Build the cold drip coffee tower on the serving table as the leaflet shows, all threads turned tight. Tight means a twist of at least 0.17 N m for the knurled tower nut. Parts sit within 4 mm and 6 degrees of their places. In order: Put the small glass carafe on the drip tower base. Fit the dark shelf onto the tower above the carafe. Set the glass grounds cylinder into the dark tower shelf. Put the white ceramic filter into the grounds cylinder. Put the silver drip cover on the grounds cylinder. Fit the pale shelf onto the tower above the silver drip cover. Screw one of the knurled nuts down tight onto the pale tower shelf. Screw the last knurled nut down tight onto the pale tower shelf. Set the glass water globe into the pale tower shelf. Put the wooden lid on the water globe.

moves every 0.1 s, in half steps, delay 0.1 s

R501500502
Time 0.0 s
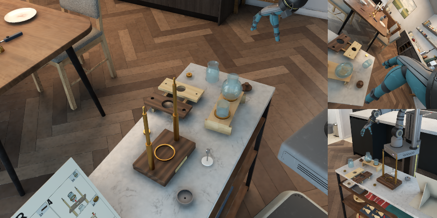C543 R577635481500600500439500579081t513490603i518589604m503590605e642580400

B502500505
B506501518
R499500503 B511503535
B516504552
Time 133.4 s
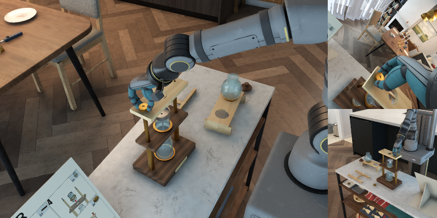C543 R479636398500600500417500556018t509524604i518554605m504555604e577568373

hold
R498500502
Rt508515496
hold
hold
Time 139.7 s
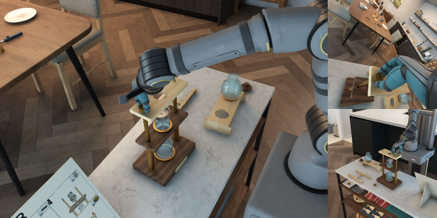C543 R479636399500600500459500591016t509524604i518552605m503551605e568570373

hold
hold
R498500500500504500500
R498500500500508500500
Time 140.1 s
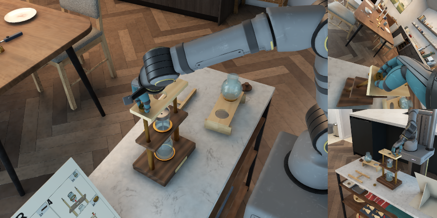C543 R479636399500600501456499590016t510524604i518552605m503551605e569570373

R498500500500510500500
hold
hold
hold
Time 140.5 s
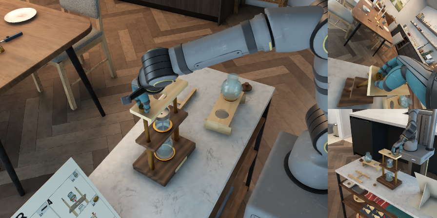C543 R479636399500600501459499591016t509524604i518552605m503551605e568570373

hold
R498498500t509513496i499493497m500496498
R498496500t500501500i500499500m500499500
Rt500499500i500501500m500501500
R500492502t501498500i500502500m500502500
R500480502t502498500i500502500m500502500
R501462504500498500500t502498500i500503500m500502500
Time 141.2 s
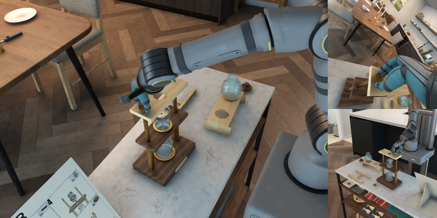C543 R479636399500600501460499592020t507521604i518554605m503553605e568570373

R499432515500488500500t503493500i500509500m500509500
R495404532500476500500t503491500i500511500m500511500
R486396569500462500500t503493500i500508500m500510500
R477404608498448500500t502497500
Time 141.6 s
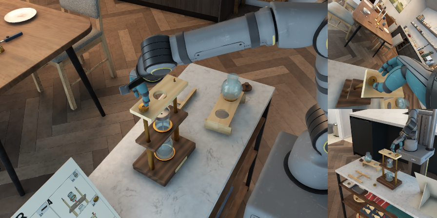C543 R478625401500600501454499589036t511514604i518563605m503562605e571569373

R467440640500436500500i500501500
R459474660500426500500
R454518662502418500500
R453552658500412502500
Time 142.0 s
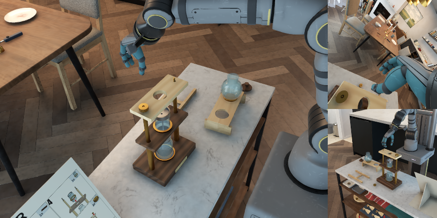C543 R473616421501600499427501568041t512513604i518565605m503566605e566572380

R455584647500408502500
R458606634500408502500
R467628612501408504500
R476648587501408504500
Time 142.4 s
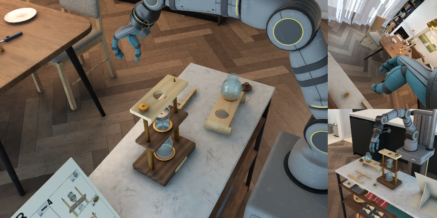C543 R466628443502600500404501527041t513513604i518565605m503566605e556584399

R490662557499410504500
R501670531498412502500
R510674506500416502500
R516674488500422502500
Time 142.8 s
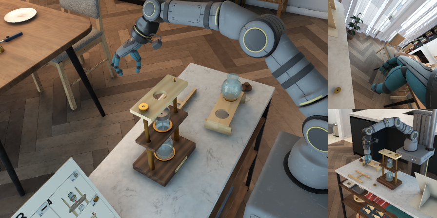C543 R464653453501600500402500479041t513513604i518565605m503566605e550603415

R521674475500428502500
R524672468500436500500
R525662464500446500500
R523648464500458500500
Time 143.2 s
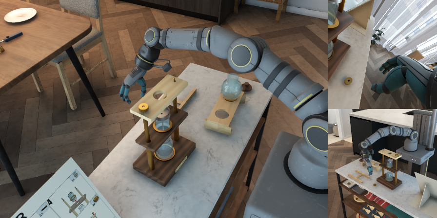C543 R467680449500600500417500444041t513513604i518565605m503566605e547619420

R520616469500472500500
R515582476
R509546486
hold
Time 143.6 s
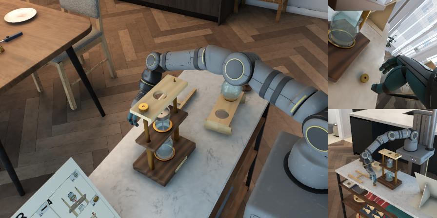C543 R470698444500600499427500431041t513513604i518565605m503566605e546626421

hold
hold
hold
R503506497
R509514494
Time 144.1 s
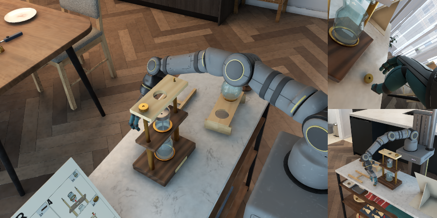C543 R470700444500600500427500431041t513513604i518565605m503566605e546627421

R514528491
R516538490
R512540491
R509536494
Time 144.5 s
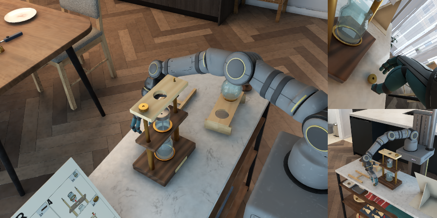C543 R472704442500600500427500431041t513513604i518565605m503566605e547626422

R503524497
hold
hold
hold
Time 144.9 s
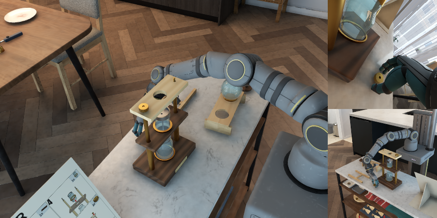C543 R473708442500600500427500431041t513513604i518565605m503566605e547628422

hold
Rt500505501i500495501m500495500
R500500500
Rt500505500i500495500m500495500
Rt500505500i500493500m500494500
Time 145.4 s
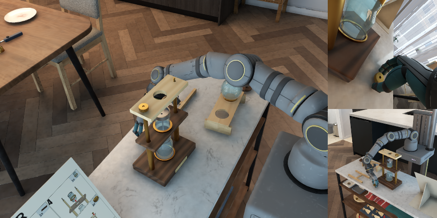C543 R473708442500600500427500431032t513517605i518561606m503561605e547628422

Rt500506500i500493500m500494500
Rm500494500
Rt500505500i500493500m500494500
Rt500501500i500497500m500494500
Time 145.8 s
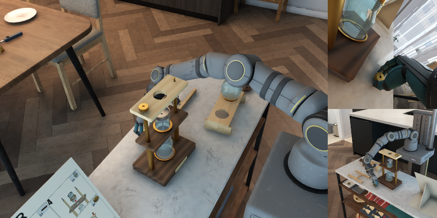C543 R473708442500600500427500431021t513521605i518555606m503555606e547628422

Rm500494499
Rt500504499i499495499m500499499
Rt501511497i499492498m501499499
Rt501517495i499489496m501498498
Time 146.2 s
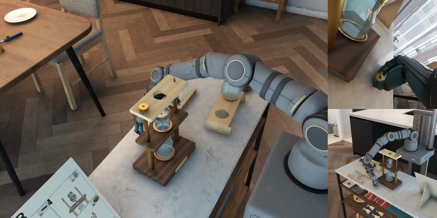C543 R473708442500600500427500431019t512521605i518553606m503552605e547628422

Rt502518495i499488496m501496498
Rm500495498
R502490500
R502476500t502517495
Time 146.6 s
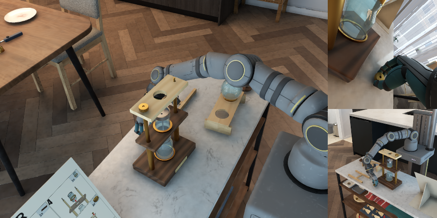C543 R473708442500600500427500431018t512523605i518553606m503552605e547628422

R502446500i499487495
R502408498
R503376495500498500500t501513496i500489496m500497499
R505354493500494500500i500490497
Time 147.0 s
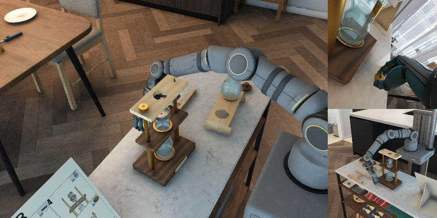C543 R473697442500600500427500431017t512523605i517553606m503552605e549619422

R508346490500486500500t502514496i500489497
R510342488500478500500t502515496
R511342485500470500500t502517496i499487496m501496499
R513342485500464500500t502518495i499486495m501495498
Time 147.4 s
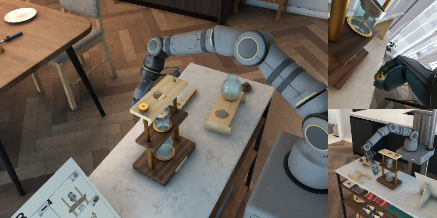C543 R474673440500600500434500425017t512523604i518553606m503552605e552608419

R517342482500458500500
R520344479500454500500m500495498
R529348473500452498500
R541352464500452498500
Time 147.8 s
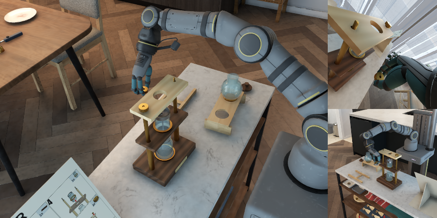C543 R476652437499600501450500413017t512523605i518552606m503552605e551605416

R563364460500452498500
R584380455500452500500
R604414459500456500500
R611456465500462498500
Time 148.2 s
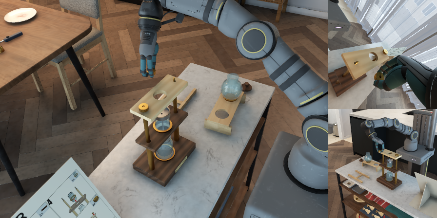C543 R487629431499600501477501403017t512523605i518552606m503552605e554595412

R597498477500472498500
R566528485498482498500
R536536494498490498500
R514528499
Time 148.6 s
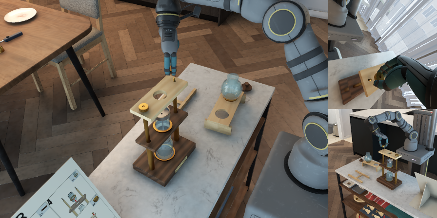C543 R499629427499600501489501401017t512523605i518552606m503552605e563587410

hold
hold
hold
hold
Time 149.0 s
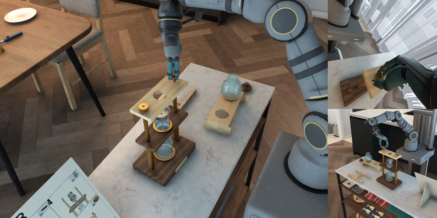C543 R500632427500600500490500400017t512523605i518552606m503552605e564586410

hold
R498498502
R499500506500500498500
R499502506
R499506504
R498506502
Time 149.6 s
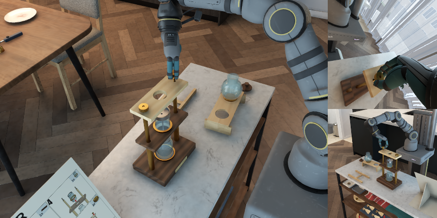C543 R500632428501600500490500400017t512523605i518552606m503552605e564587410

R500506500
R500506500
R500506500
R500506500
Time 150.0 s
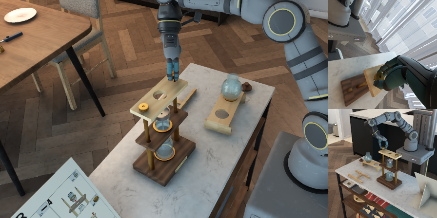C543 R500634428501600500490500400017t512523605i518552606m503552605e564587411

R500506502
R500506502
R500508502t503518495
R500510502
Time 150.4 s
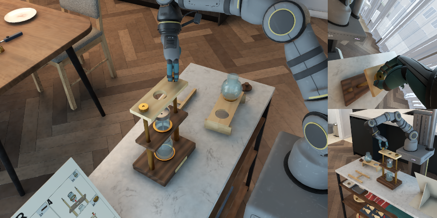C543 R500634428501600500490500400017t512523605i518552606m503552605e564587411

R500512502
Rt503515496i499488496m500497499
Rt503516495i499487495
R502500502t503518495i499486495m500496499
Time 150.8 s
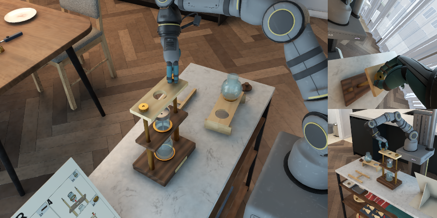C543 R500636428501600500490500400017t512523605i519552606m503552605e564587411

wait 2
R502500502500522500500m501496498
R502500502500548500500
R502500502500586500500
R502500500500616500500
R502500500500636500500
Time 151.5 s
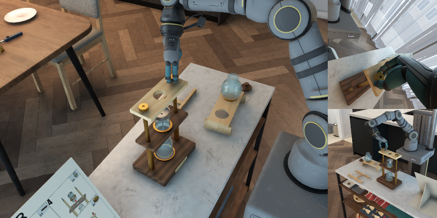C543 R500636428501600500465500406017t512523605i519552606m504553605e570581407

R500500500500646500500
R500500502500648500500
R500500502500650500500t505518495i498488496m500494498
R502500502500650502500
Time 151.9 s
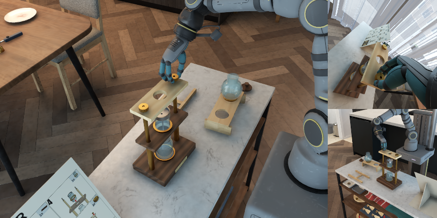C543 R500636428501600499410501457017t512523605i519551606m504553605e579570389

R502500502500650502500
R502500502500642502500
R502498502500634502500e509496418
R500498502501626504500t503516495i499485495
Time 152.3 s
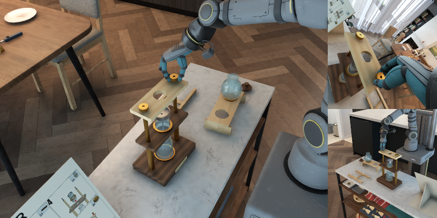C543 R500636428501600499403501525016t514525605i518553606m503554606e582568375

R500500500500622502500e476504448
R500502500500618502500
R498500502502614502500e457506481
R498498502502606502500e438514469
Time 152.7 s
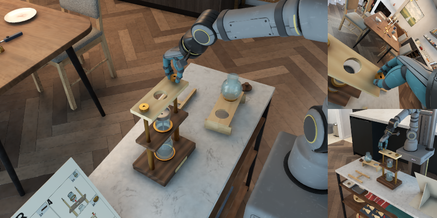C543 R500636428499600498445501584016t514524605i518553606m503553606e579568366

R500498502502604500500t501516495
R500498502502614500500
R500500502500628498500
R500502502500640500500
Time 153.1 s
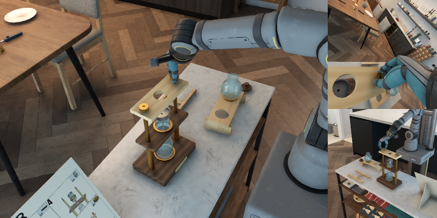C543 R500636428498600501501499600017t514524605i518552606m503553606e563574356

R498502500498646500500
R500502500498646500500
R500502500498640500500e387590566
R500502498498602498500
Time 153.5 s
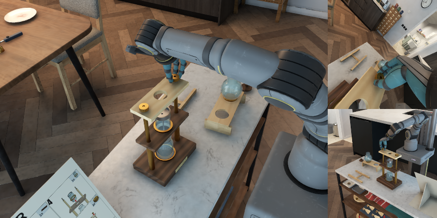C543 R500636429498600502571500570016t513524605i518552606m503554606e541589357

R500500498500560498500
hold
hold
hold
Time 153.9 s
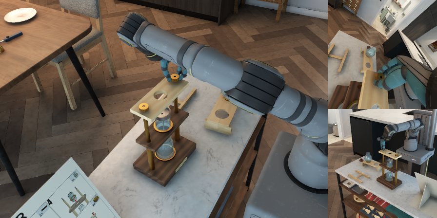C543 R500636429500600502591499541016t513524605i518552606m503554606e536594363

hold
R500500500500500500500
hold
hold
hold
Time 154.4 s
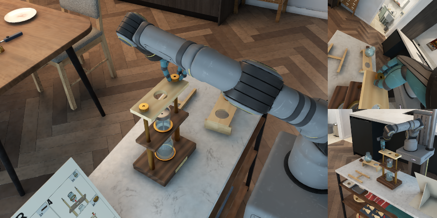C543 R500636429500600502592499539016t513524605i518552606m503553606e536594363

R498498498498494502500t501510497i500492497m500496498
R498498498498488502500t500502500i500499500m500499500
R497496497498474502500t500499500i500501500m500501500
R498494498500454500500t500498500i499501500m500501500
